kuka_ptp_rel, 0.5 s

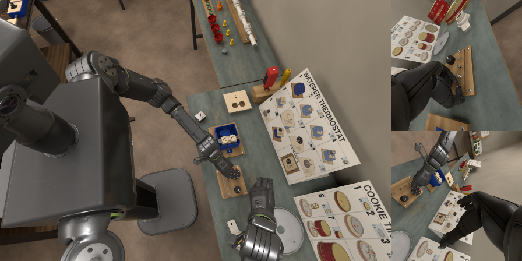R joints 59 69 -71 127 70 -43 -36, 464 -170 314, 50 -4 -87, 9 100 0, 81, tips 13 -10 103, 18 89 104, 3 90 105, -10 90 102, -24 88 86. L joints 22 23 -69 89 21 -40 3, 402 -6 18, 11 6 -99, -50 86 0, 3, tips 14 -28 91, 15 -51 92, 5 -37 62, -8 -34 56, -18 -32 50. Torso joints 941. Base. Camera 289 -184 953, 3 40 -92, 98 -20 -6

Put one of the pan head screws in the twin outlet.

L: GRIP(0.0)
L: SET_thumb({thumb_x 0.0, thumb_y 1.0, thumb_z 0.1})
L: SET_index({index_x 0.7, index_y 4.0, index_z 0.5})
